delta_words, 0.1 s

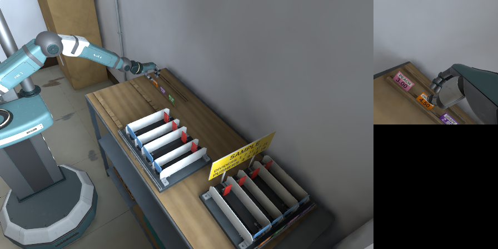R -129 876 1227, 30 93 22, 74 -37 56, 14, tips 15 32 124, 24 61 125, 6 62 126. Base. Camera 948, 5 72 70, 100 -7 0

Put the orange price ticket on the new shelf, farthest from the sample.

R right 4 down 24 near 5 tipaway 0 open 1t500500500i500500500m500500500 B500500500
